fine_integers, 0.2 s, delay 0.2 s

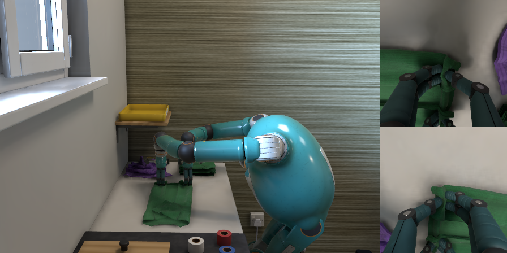R 449 -52 18, 1 0 -100, -31 95 0, 3, tips 0 -11 143, 12 10 144, -12 9 145. L 579 -35 17, 1 -2 -100, 14 -99 2, 3, tips 0 10 143, 12 -10 144, -12 -10 144. Base. Camera 187 1725 702, 14 -97 -21, -99 -14 1
44881,-5216,1778,-4991,30920,0,310,0,-1057,14308,1152,979,14448,-1152,947,14462,57892,-3463,1699,31184,2198,83,319,0,1037,14274,1152,-984,14381,-1152,-1000,14370,0,0,0

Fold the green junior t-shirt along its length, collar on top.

44721,-4790,1476,-5032,30963,11,0,0,117,13795,1151,185,14196,-1151,159,14209,57886,-2966,1310,31223,2228,26,0,0,-78,13783,1151,-222,14193,-1151,-300,14173,-12,3,1
